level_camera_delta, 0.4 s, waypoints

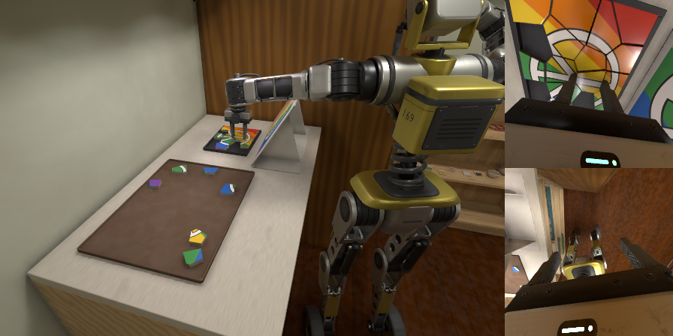R 557 183 1023, 0 100 0, 100 0 6, 110. L -62 549 1114, 0 100 0, 96 0 -29, 44. Base. Camera 1441, 0 54 84, 100 0 0

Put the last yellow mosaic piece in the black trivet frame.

L500498499500499500515 B500500500
